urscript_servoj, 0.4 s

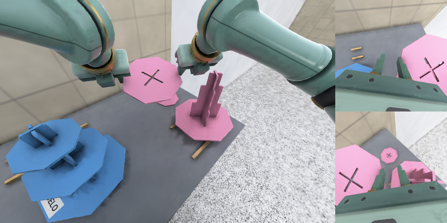R joints 101 28 -68 110 98 -114 -81, 562 -66 270, 64 16 -75, 24 -97 1, 34. L joints 149 32 -119 124 111 -93 -49, 502 167 271, 62 21 -75, 29 -96 -3, 34. Torso joints 271. Base. Head 0 46. Camera 175 0 467, 70 0 -72, 0 -100 0
servoj([1.7636, 0.4843, -1.1932, 1.9274, 1.7063, -1.9918, -1.4053]) # right
rq_move(177) # right
servoj([2.6035, 0.5580, -2.0763, 2.1699, 1.9370, -1.6241, -0.8483]) # left
rq_move(177) # left
set_torso([0.271])
set_base([0.000, 0.000, 0.0000])
set_head([-0.0009, 0.7980])

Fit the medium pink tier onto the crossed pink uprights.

servoj([1.8194, 0.7340, -1.0879, 2.1702, 1.8856, -1.9890, -1.4240]) # right
rq_move(171) # right
servoj([2.7025, 0.3355, -1.9070, 2.1585, 2.1835, -1.7391, -0.6091]) # left
rq_move(171) # left
set_torso([0.269])
